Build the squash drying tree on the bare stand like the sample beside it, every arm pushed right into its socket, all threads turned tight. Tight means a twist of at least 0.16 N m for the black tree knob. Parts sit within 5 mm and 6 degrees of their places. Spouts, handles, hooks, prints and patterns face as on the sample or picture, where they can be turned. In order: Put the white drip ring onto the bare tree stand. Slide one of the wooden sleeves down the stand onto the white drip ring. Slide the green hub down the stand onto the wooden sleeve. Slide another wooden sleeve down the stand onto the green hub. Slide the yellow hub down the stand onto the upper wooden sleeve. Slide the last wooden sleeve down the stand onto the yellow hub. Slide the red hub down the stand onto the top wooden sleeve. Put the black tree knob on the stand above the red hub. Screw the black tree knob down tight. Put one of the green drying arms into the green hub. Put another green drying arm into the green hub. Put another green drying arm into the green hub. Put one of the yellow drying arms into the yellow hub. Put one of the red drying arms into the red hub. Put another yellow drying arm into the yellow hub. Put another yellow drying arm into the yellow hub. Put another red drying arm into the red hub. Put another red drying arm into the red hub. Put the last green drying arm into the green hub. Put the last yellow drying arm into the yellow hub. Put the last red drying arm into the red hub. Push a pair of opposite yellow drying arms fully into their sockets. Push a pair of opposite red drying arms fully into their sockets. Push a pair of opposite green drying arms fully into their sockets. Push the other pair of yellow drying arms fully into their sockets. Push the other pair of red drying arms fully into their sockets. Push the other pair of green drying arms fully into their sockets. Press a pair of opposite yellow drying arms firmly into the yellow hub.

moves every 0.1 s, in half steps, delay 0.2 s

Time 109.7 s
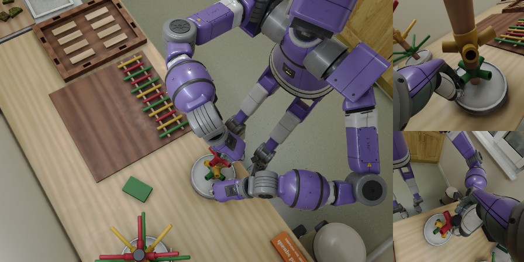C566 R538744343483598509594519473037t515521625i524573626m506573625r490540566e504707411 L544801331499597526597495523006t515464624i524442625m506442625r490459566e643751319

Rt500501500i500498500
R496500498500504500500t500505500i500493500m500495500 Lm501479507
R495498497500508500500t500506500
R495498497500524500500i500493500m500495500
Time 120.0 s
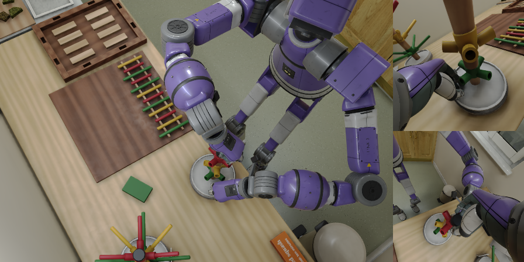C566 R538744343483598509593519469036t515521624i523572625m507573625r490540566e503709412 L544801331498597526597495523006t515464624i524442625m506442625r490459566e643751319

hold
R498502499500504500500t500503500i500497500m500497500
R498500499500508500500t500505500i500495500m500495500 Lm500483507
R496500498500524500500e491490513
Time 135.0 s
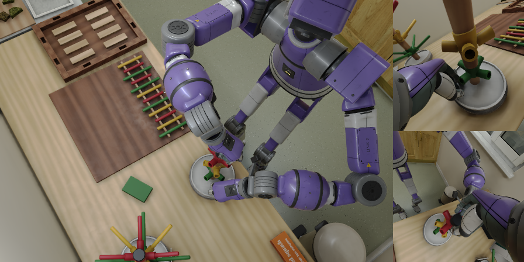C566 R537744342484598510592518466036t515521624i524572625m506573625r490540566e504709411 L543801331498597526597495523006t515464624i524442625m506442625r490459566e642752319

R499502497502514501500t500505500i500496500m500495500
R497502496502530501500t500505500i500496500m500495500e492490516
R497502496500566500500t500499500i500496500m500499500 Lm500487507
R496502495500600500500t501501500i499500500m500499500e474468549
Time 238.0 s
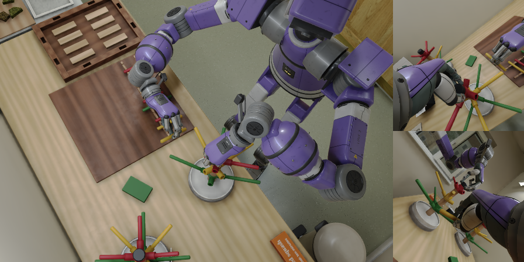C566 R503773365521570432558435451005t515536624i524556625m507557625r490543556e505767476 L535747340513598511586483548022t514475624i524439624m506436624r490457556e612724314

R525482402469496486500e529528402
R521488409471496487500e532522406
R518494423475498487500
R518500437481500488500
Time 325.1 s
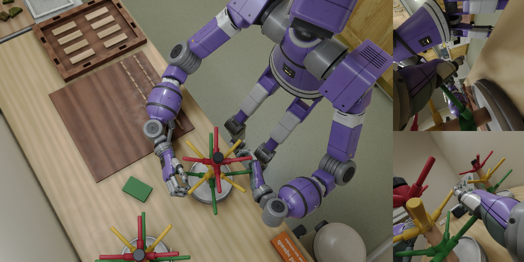C566 R520784330587524457465469412000t564595579i523580605m504584611r487578606e510773440 L553793347417537541456500410000t565404580i523419605m505416611r487422606e639783344

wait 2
R507506495 L495500504
R489500492502500496500 L514494507502502496500
R469494481512496504500 L526484516499490497500
R457486470524488515500 L529474527495472497500
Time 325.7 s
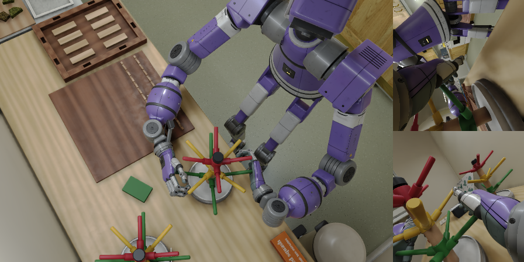C566 R520784330587524458466469411000t564595579i523580605m504584611r487578606e510772440 L553793347417537541456500410000t565404580i523419605m505416611r487422606e639783344

R469474456533480522500 L512468541493458496500
R491466448538476522500 L489462551492452498500
R524456450535474523500 L468456547496452503500
R548454460529472527500 L457454538500454504500
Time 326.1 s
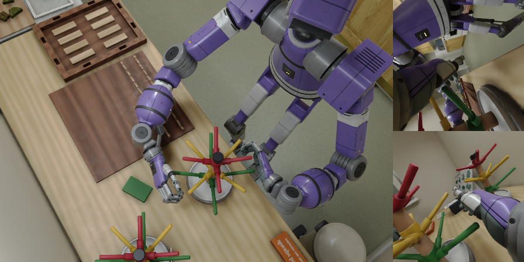C566 R513782325588537471476481405000t564595579i523580605m504584611r487578606e505761428 L557788352412541524473498404000t565404580i523419605m505416611r487422606e651784350

R557464474523470526500 L453456525504456505500
R551486489517472523500 L456464511509462505500
R542500497515476519500 L462476498509468505500
R529506504514482516500 L471486491504474505500
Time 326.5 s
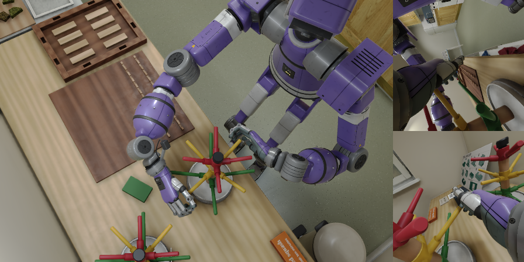C566 R521774317583556499498500400000t564595579i523580605m504584611r487578606e508743410 L549779359409540492507496400000t565404580i523419605m505416611r487422606e654788359

R521506507511486513500 L479494493503478504500
R515506506509490509500 L487500495502484501500
R507504504506494506500 L493502496
L497502496500498500500
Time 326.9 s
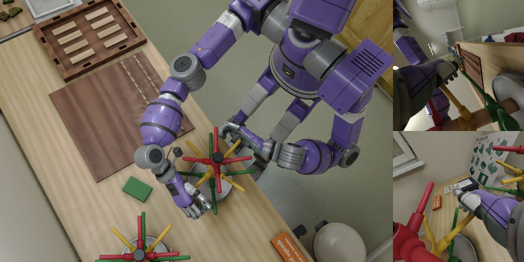C566 R528775318575564516512511401000t564595579i523580605m504584611r487578606e512738403 L542775357411538475528501404000t565404580i523419605m505416611r487422606e649791363

R500500500 L500500500
hold
hold
R503502504e491498509 L496504495
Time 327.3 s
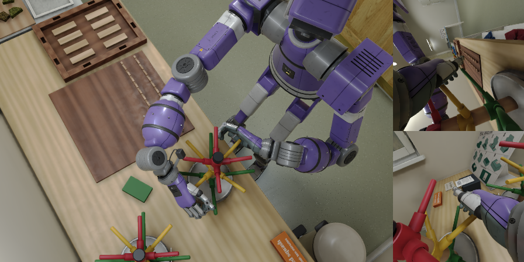C566 R529775319573566520514514402000t564595579i523580605m504584611r487578606e514737402 L541775356412538472531502405000t565404580i523419605m505416611r487422606e649792364

R508506506 L493506492
R511506510 L489506490
R511508513 L489506490
R510506512 L489504490
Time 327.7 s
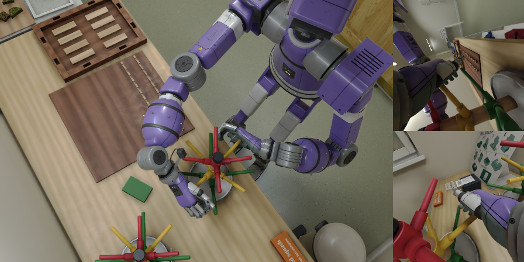C566 R530776320573566520514514402000t564595579i523580605m504584611r487578606e512737404 L540776355412538472531502405000t565404580i523419605m505416611r487422606e648792364

R509506509 L489502490
R511506510 L489504490
R513510509 L487506486
R515514510 L485506485
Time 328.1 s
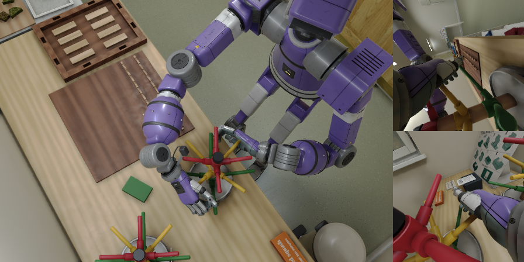C566 R531776322573566520514514402000t564595579i523580605m504584611r487578606e509739407 L539776354412538472531502405000t565404580i523419605m505416611r487422606e647792363

R518516509 L484508483
R519518510 L484508483
R519520510497502501500 L483510480
hold
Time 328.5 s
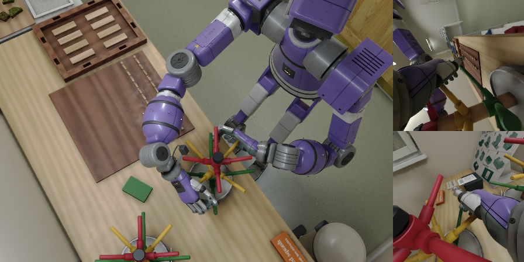C566 R531776322573565521515515402000t564595579i523580605m504584611r487578606e509738407 L538776354412537471532501405000t565404580i523419605m505416611r487422606e646792363

hold
R503514490 L497504494e490502497
R488500476495504504500 L511500508502506496500
R470460466489508517500 L540506519501518494500
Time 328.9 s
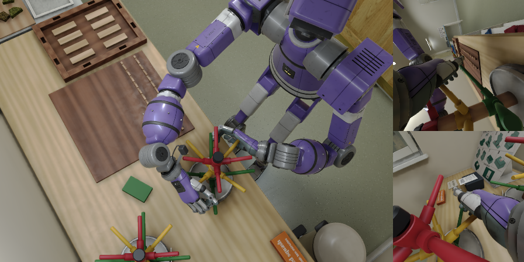C566 R531775323573565522516515403000t564595579i523580605m504584611r487578606e509738407 L538776354412537470533501405000t565404580i523419605m505416611r487422606e646792363

R454418471482506529500 L572518522496530491500
R437406496480506537500e456432531 L594528507494534490500e585462481
R421414526482504538500 L604530487494532490500e588458488
R407444557489506530500 L601520467498516495500e586460505
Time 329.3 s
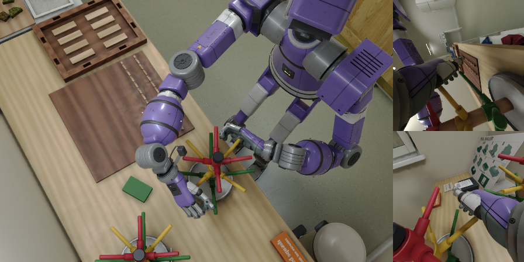C566 R526768318566573517513511402000t564595579i523580605m504584611r487578606e511732403 L546778357411540478523498403000t565404580i523419605m505416611r487422606e653790362

R403476576494504520500 L593506457502500501500e581468527
R407500586499504511500 L584494456503486504500e570476548
R411512591503504506500 L576486459503476506500
R425522587506504501500 L562486469505474507500
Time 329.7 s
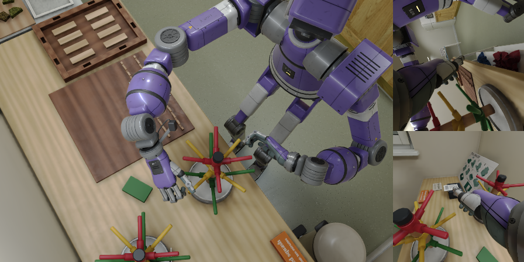C566 R507757327549587508508505400000t564595579i523580605m504584611r487578606e498723418 L567781352410543489510496401000t565404580i523419605m505416611r487422606e671782363

R435524581505504498500 L552486475505478507500
R446524571505502498500 L543490482504484505500
R459518560505502498500 L532494490503488504500
R472514549505502498500e490502536 L519498494
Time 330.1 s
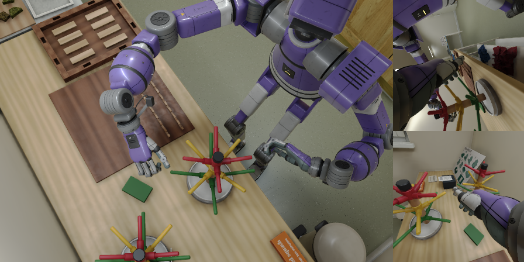C566 R490760346547588508504507400000t564595579i523580605m504584611r487578606e491725434 L581778345411539476526500404000t565404580i523419605m505416611r487422606e681779376

R484510539e491498529 L505500498500498500500
R491504520
R496502507
hold
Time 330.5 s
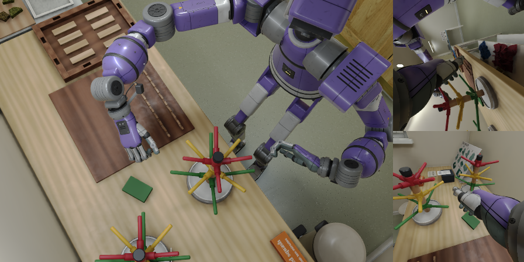C566 R483763357548587511503510401000t564595579i523580605m504584611r487578606e489726442 L585777343412538472531502405000t565404580i523419605m505416611r487422606e683779381

hold
hold
hold
hold
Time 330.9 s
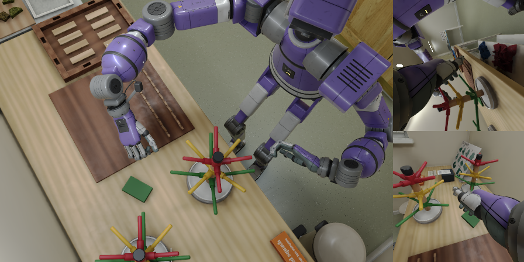C566 R483763358548587511503510401000t564595579i523580605m504584611r487578606e488726443 L585777343412538472531502405000t565404580i523419605m505416611r487422606e683778380

hold
hold
hold
hold
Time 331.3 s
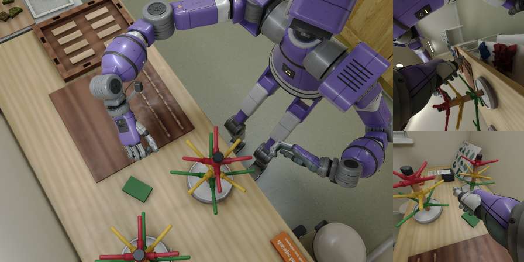C566 R483763358548587511503510401000t564595579i523580605m504584611r487578606e488726443 L585777343412538472531502405000t565404580i523419605m505416611r487422606e683778380

done
